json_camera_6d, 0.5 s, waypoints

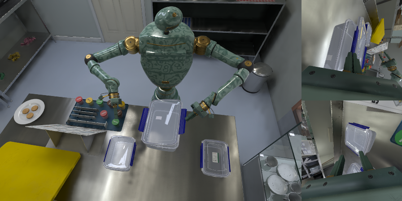R -224 105 1129, 10 99 2, -23 0 97, 43. L 237 119 1131, -72 63 31, -68 -51 -53, 2. Base. Camera 1204, -7 -57 -82
{"right": {"position": [-0.224, 0.105, 1.129], "rotation": [-0.969, 0.108, -0.224, -0.225, 0.000, 0.974], "gripper": 0.043}, "left": {"position": [0.237, 0.119, 1.131], "rotation": [0.174, 0.585, -0.792, -0.676, -0.514, -0.528], "gripper": 0.002}, "base": [0.000, 0.000, 0.000]}

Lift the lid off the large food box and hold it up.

{"right": {"position": [-0.271, 0.093, 1.135], "rotation": [-0.983, 0.098, -0.154, -0.169, -0.162, 0.972], "gripper": 0.043}, "left": {"position": [0.167, 0.061, 1.065], "rotation": [0.159, 0.579, -0.800, -0.707, -0.499, -0.502], "gripper": 0.000}, "base": [0.000, 0.000, 0.000]}
